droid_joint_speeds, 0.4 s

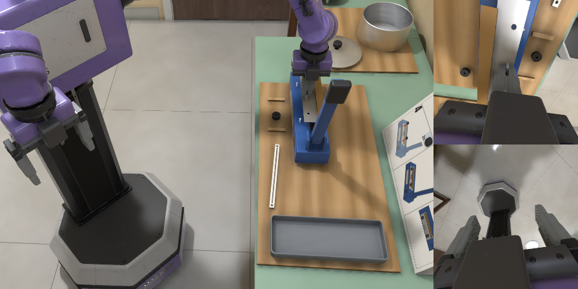R joints 170 25 32 117 -5 -82 65, 394 -154 372, 0 0 -100, 0 -100 0, 94. L joints 143 34 -20 101 -12 -40 -54, 429 494 116, 0 0 -100, -72 -70 0, 3. Torso joints 758. Base. Camera 916 -250 957, -48 41 -78, 67 74 -3

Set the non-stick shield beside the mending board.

[0.02, 0.02, -0.01, 0.02, -0.01, 0.00, 0.00, 0.00, -1.07, 0.10, 0.67, -1.21, 0.27, -0.39, -0.02, 1.00, 0.000, 0.000, 0.000, 0.000]
